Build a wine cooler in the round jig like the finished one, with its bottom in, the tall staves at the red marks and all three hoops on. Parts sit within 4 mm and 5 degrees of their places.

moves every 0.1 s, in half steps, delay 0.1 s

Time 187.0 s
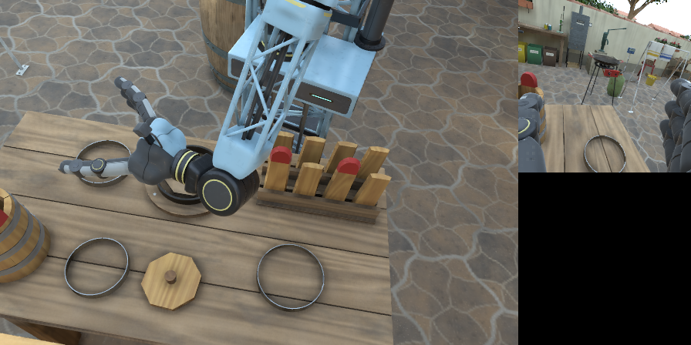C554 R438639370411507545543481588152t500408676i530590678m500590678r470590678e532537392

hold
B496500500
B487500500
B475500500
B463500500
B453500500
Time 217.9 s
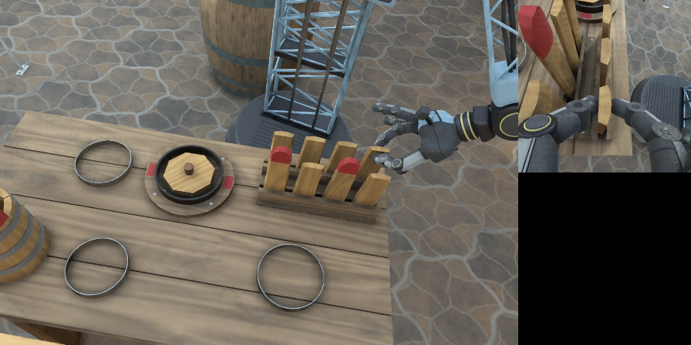C554 R587673394431571517514490599009t500483675i530612668m500515677r470612667e578532427

R500496500i500492505r500492505
R500480500
R500460500i500494503r500494503
R500440500
R498426501500498500500i500496502r500496502
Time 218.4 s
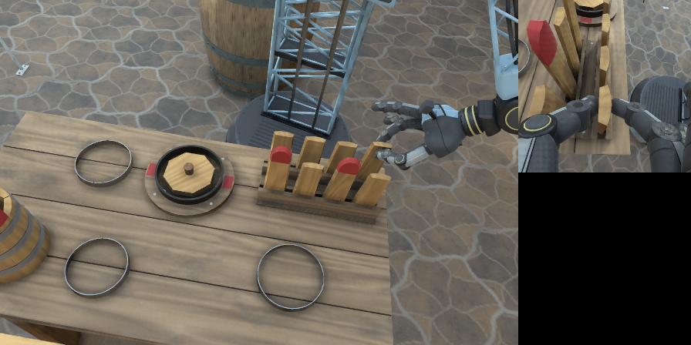C554 R587665394432571517514490599009t500483675i530601674m500515677r470601674e577527429

R498408501500494500500i500495502r500495502
R498394501501490502500
R501384502499478503500
R502380504498464501500i500498501r500497501
R496386506500454500500e460416571
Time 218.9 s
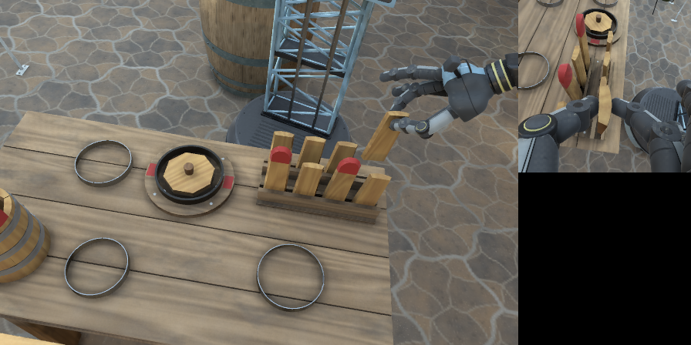C554 R587633394430571500491491599009t500483675i530596676m500515677r470595676e572505445

R487398505501450502500e449424571
R476410499501450502500
R462422498499452503500
R449434497498454501500
R434448492500454500500
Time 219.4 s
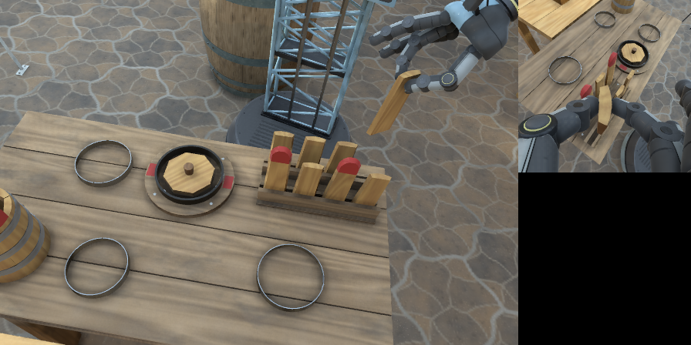C554 R579613393435570471451492587009t500483675i530595676m500515677r470594676e560484469

R416470489500450500500
R402488488500446500500
R403500490500448500500
R415506492499454498500
R423510491499458498500
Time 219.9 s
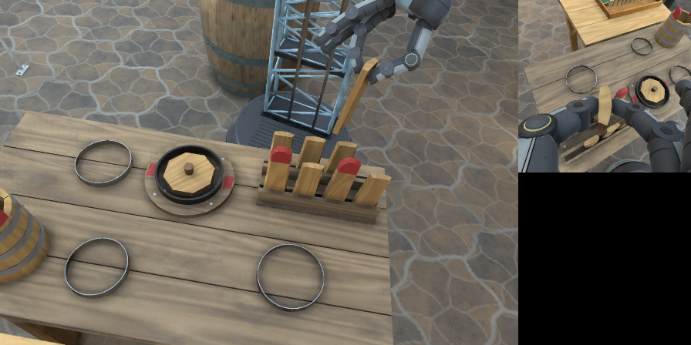C554 R554610389458570442415491551009t500483675i530595676m500515677r470594676e549472493

R427510491499462498500
R439508493499470498500
R452506494499476498500
R458506493500478500500
R456506494500478500500
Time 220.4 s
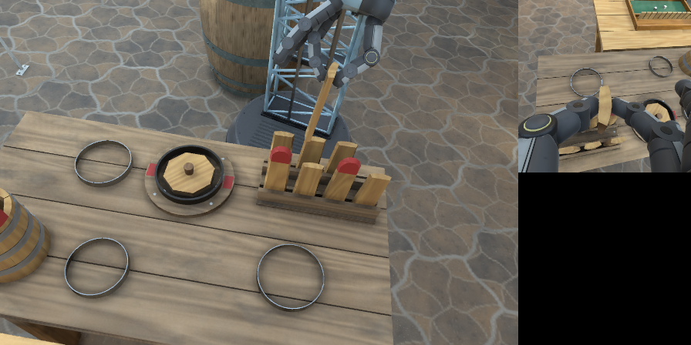C554 R541612387474571434405492529009t500483675i530595676m500515677r470594676e543470501

R455504495499478498500
R456504494499478498500
R463504494500480500500
R467504494500482500500
R470504495497484499500
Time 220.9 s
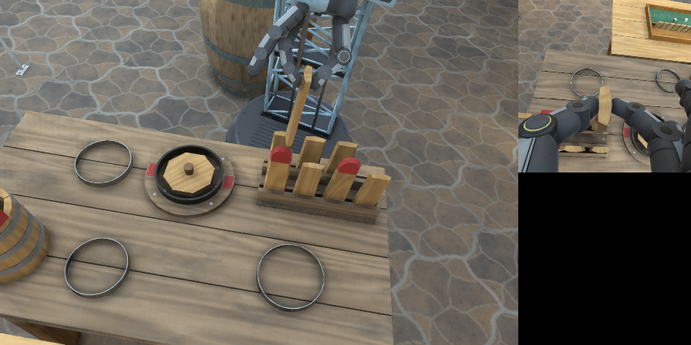C554 R530613385487571431401492510009t500483675i530595676m500515677r470594676e533471503

R470504495497484499500
R470504495500484500500
R470502495500484500500
R471502497499484498500
R468504496499484498500
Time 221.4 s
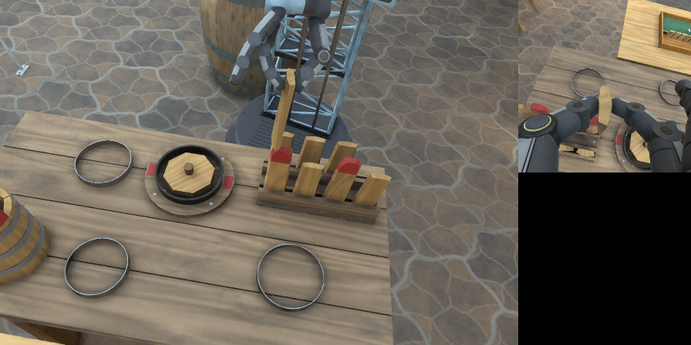C554 R522614384498571429400492495009t500483675i530595676m500515677r470594676e517475505

R465504495500482500500
R465504493500480500500
R458504493499478498500
R456504494499478498500
R456504494499478498500
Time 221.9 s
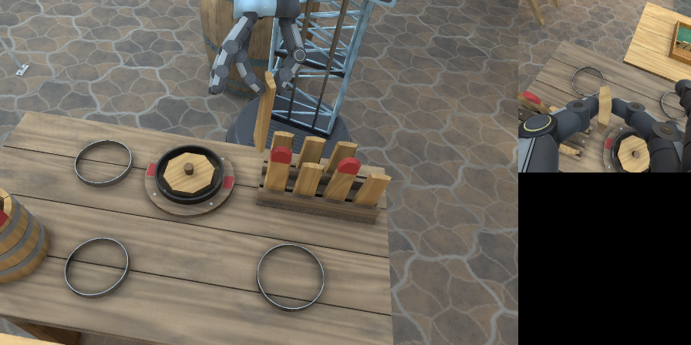C554 R512615382512571430403493476009t500483675i530595676m500515677r470594676e492485512

R460506493498478501500
R456506492498478501500
R451506492499476498500
R444506490499472498500e403584533
R442506489500470500500
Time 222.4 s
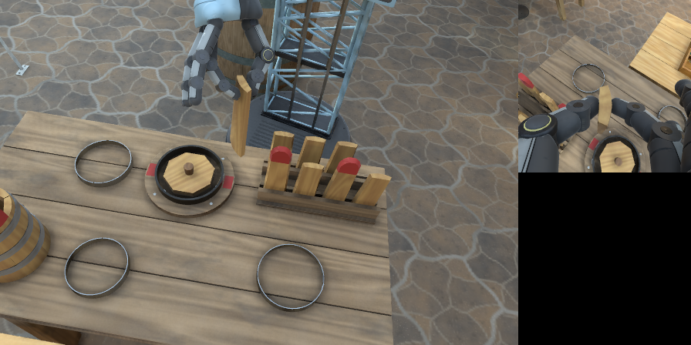C554 R499617380528570435411492454009t500483675i530595676m500515677r470594676e466504521

R446506490500472500500e431578515
R442510489502468499500e439576503
R423520486502458499500e441584483
R406530482499450498500e450586458
R409546483499446498500e464580433
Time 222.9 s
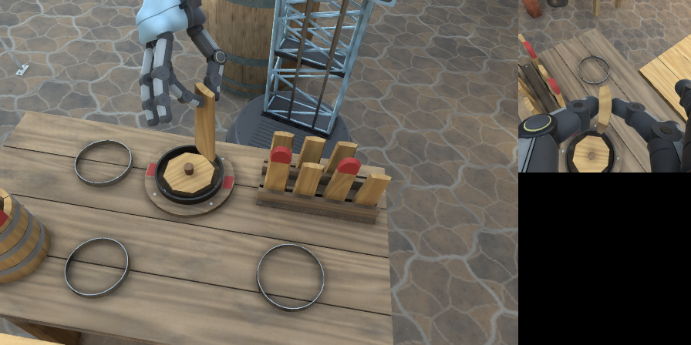C554 R478623376553570452438493422009t500483675i530595676m500515677r470594676e449526518

R425566490502444499500e477576408
R439586495503446501500e487576395
R458606498501450502500e487590404
R478616505501458502500
R495610509501474502500
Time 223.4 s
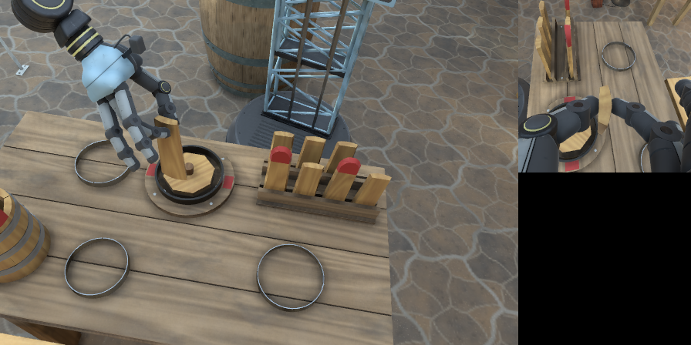C554 R466649376569570480479493403009t500483675i530595676m500515677r470594676e444550495

R503592507501486502500
R503566507
R502544506
R502520504
R501504502
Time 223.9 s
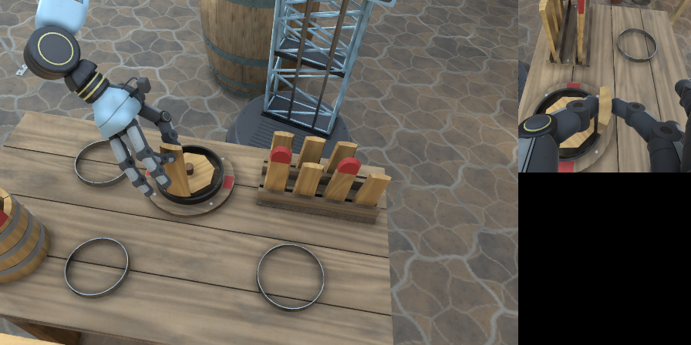C554 R466662378570570483482494402009t500483675i530595676m500515677r470594676e442561490

hold
hold
R507502506499498503500
R513508510497496503500
R511516511497496503500
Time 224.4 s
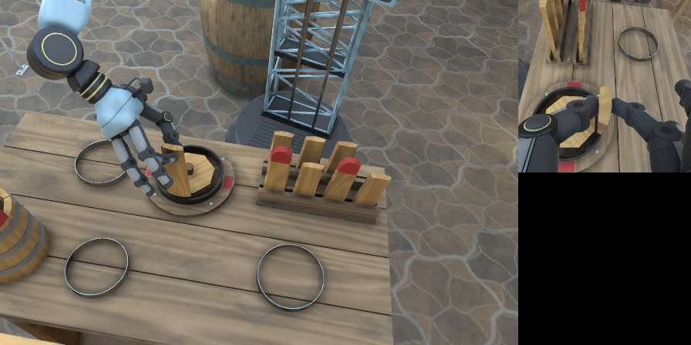C554 R468663379569571483484492402009t500483675i530595676m500515677r470594676e442560491

R505522507
R502524506498498501500
R502524506496500502500
R500522506496500502500
R500518504
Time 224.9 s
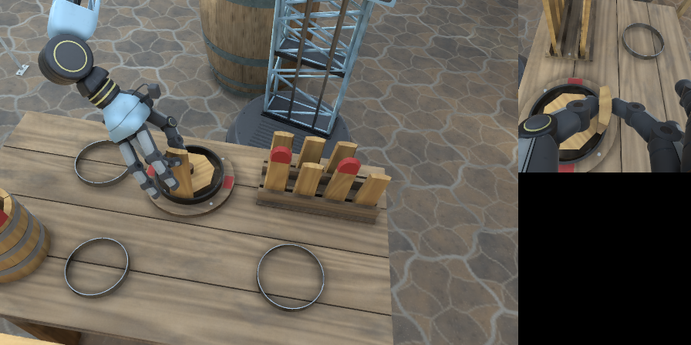C554 R468670381568571482485490402009t500483675i530595676m500515677r470594676e441562492

R501512502
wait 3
Rt500515494m500477490
Rt500505498m500492497
Rt500499500m500500501
Rm500501500
Rt500499500
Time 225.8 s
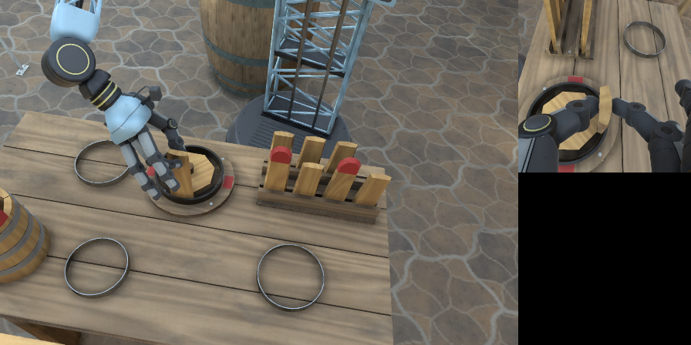C554 R468671381568571482485489402012t500482675i530595676m500517679r470594676e441563492

Rt500499500m500500499
Rt500497500m500502499
Rt500492500i500510495m500507500r500510495
Rt500489500i500518490m500510500r500517491
Rt500492500i500519489r500517491
Ri500516489m500504500r500516490
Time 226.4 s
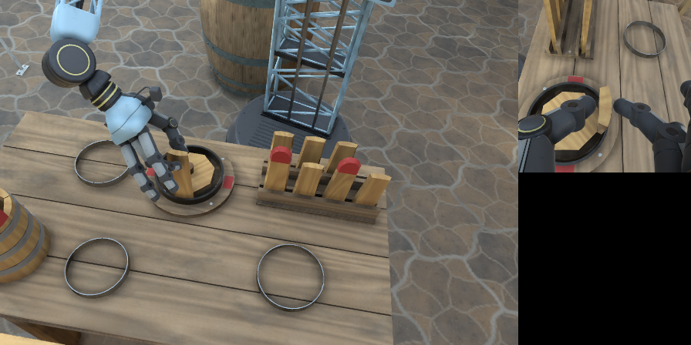C554 R468671381568571482485489402029t500473676i530608670m500525678r470606670e441563492

Ri500512490r500514490
Ri500509493r500510492
Rr500506495
Ri500503498r500503497
hold
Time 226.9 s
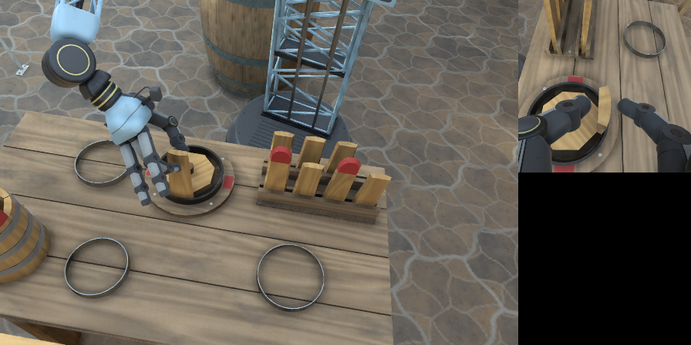C554 R468671381568571482485489402033t500471676i530624657m500527678r470624658e441563492

hold
R500480500r500503497e497496510
R504460498r500505496e501482513
R519446492i500501499e507466506
R541446483r500502498e513458495
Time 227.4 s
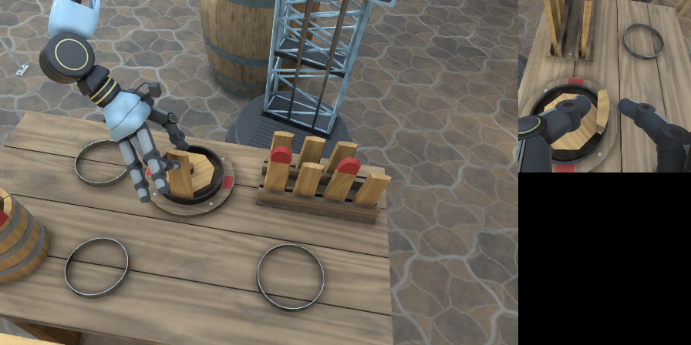C554 R469666381568571482485489402033t500470676i530624658m500527678r470624658e441559494

R577462471502500499500
R604478459504500498500
R621486453506500498500i500502498
R624488454506500498500
R627488461508500499500e536482444
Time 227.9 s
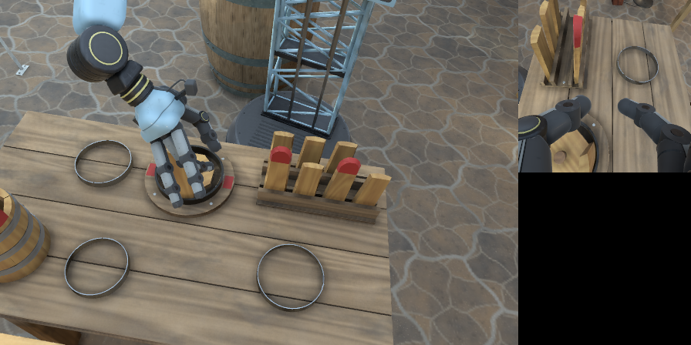C554 R494657371568571485485493401033t500470676i530623658m500527678r470625657e449551482

R629488467508500499500
R630486475506500498500
R630486486506500498500
R630488496507500497500
R632488505507500497500
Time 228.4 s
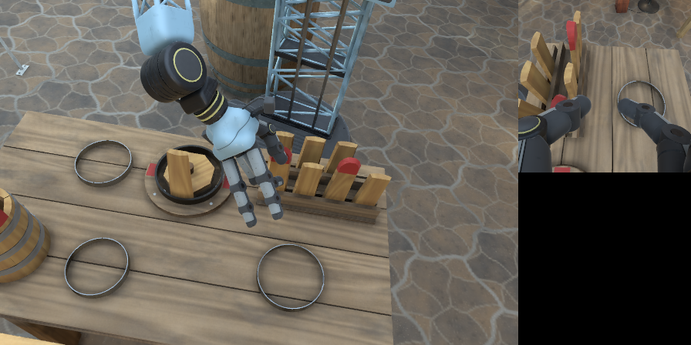C554 R534654365569571491485501401033t500470676i530623659m500527678r470625657e460544468

R632488517507502497500
R629486525506500498500e538472471
R629488529506500498500e537478470
R624496529507500497500e538482467
R606516526506500498500e534500462
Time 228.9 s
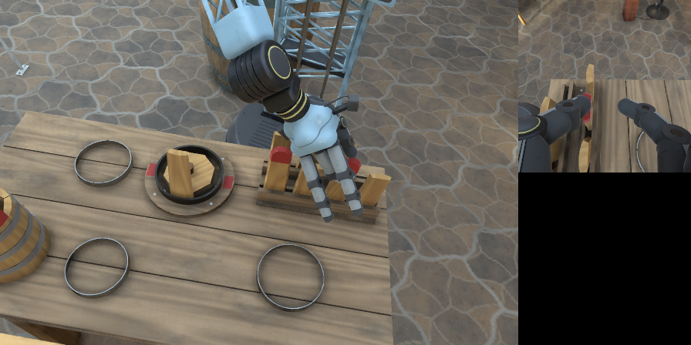C554 R566651371570571495485508401033t500470676i530623659m500527678r470625657e472537458

R584538520
R548548513
R518542506
R501524502
hold
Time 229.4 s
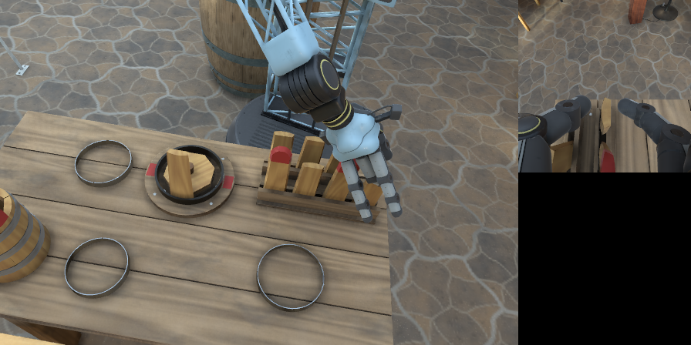C554 R581661375571570496485510402033t500470676i530623659m500527678r470625657e475543451

R500500500
hold
R500502500
R500512500502498499500
R500524500
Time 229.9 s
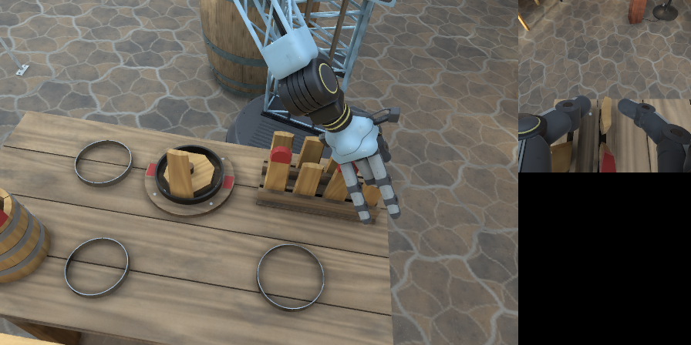C554 R581662375571570497486510402033t500470676i530623659m500527678r470625657e475544451

R500536500
R501542502
R500538500501500502500
R500530500
R500516500500500500500
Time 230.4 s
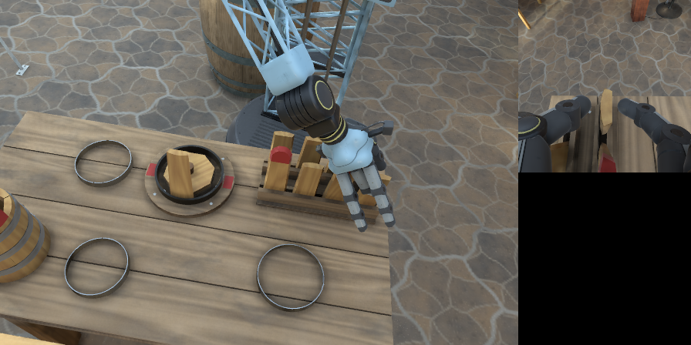C554 R581672375571571498486511402033t500470676i530623659m500527678r470625657e475550447

hold
hold
Rt500501500i500502498m500499500
Rt500504500m500496500
hold
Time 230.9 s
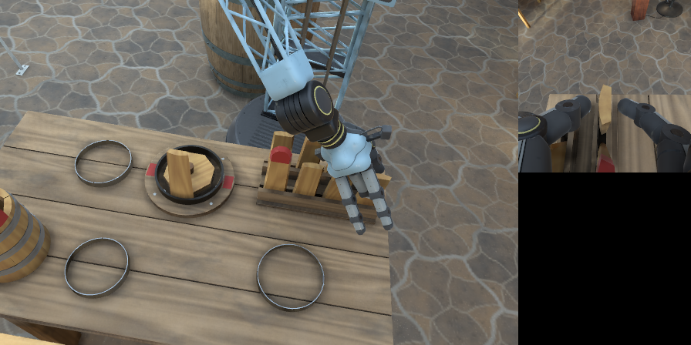C554 R581673375571570498486511402033t500471675i530622659m500527678r470625657e475551447

Rt500504500m500496500
Rt500504500m500496500
Rt500504500m500496500
Rt500504500m500496500
Rt500504500m500496500
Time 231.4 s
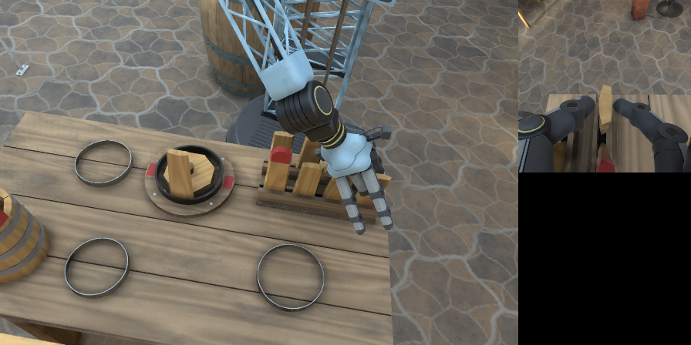C554 R581673375571570498486511402020t500477675i530622660m500520678r470625657e475551447

Rt500504500m500496500
Rt500504500m500496500
Rt500504500m500496500
Rt500502499m500495498
Rt500509496i500499500m500483493r500495504
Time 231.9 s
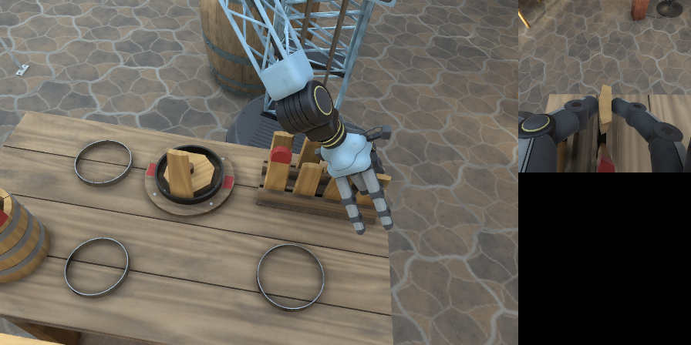C554 R581673375571570498486511402012t500481676i530622660m500517678r470625657e475551447

Rt500517492i500496504m500473486r500493506
Rt500519491i500493506m500471485r500492506
Rt500519492i500493505m500471485r500492506
Ri500493505r500492506
Ri500493504r500492505
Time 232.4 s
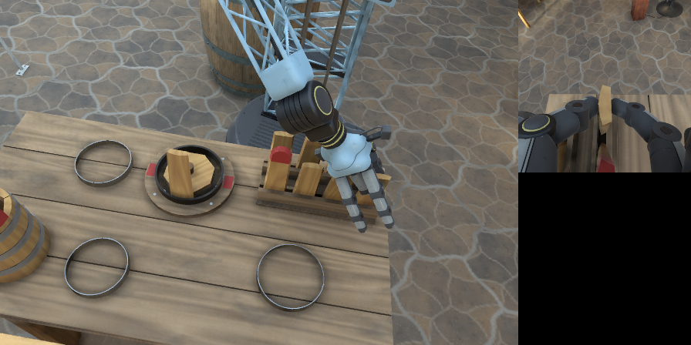C554 R581673375571570498486511402009t500483675i530612667m500515677r470613666e475551447

Ri500493504r500492505
R500496500i500493504r500492505
R500482500i500492505r500492505
R500464500i500493504r500492505
R501444502r500493504
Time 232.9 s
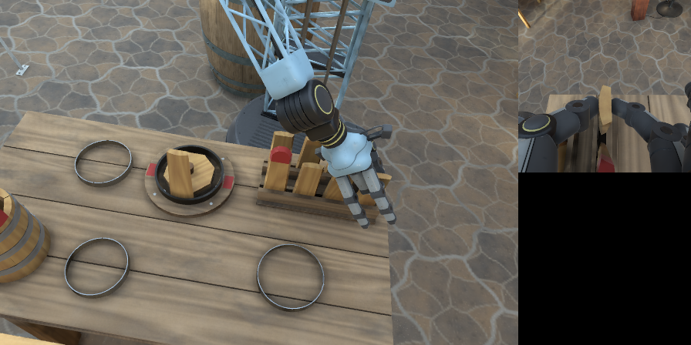C554 R581670375571570498486511402009t500483675i530602673m500515677r470602673e475548448

R501430502
R500412500500502500500
R498400501500508500500i500498501r500499500
R497388503500520500500e501416560
R490380508500532500500e502402579
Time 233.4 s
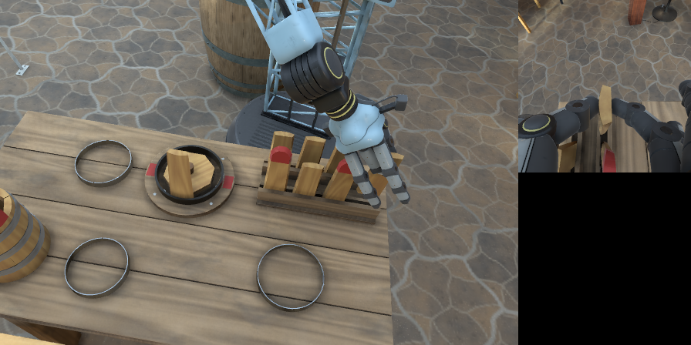C554 R581648375570571494481510402009t500483675i530598675m500515677r470596676e477529459

R476386516499542498500r500498500e508396594
R465400521497546499500e511398606
R449420528497548499500
R429438533499550498500
R416454539499550498500e513430611
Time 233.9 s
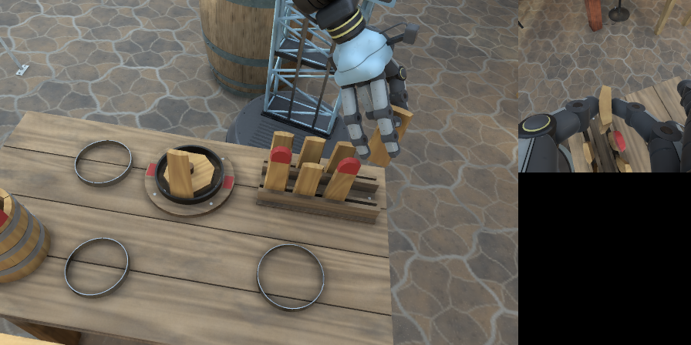C554 R569619380559571461438509422009t500483675i530597676m500515677r470594676e480502488

R409470542498548501500e519438605
R405484541498550501500e518452596
R393490535498554501500
R384490528499556503500
R381490514501558502500
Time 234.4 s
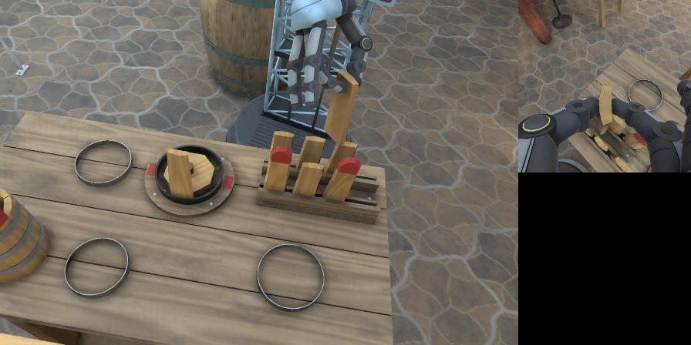C554 R543614389536570439410507456009t500483675i530597676m500515677r470594676e484489515

R382490501501560502500
R382488486499560503500
R382488477499560503500
R383494468499560503500
R386506460500560504500
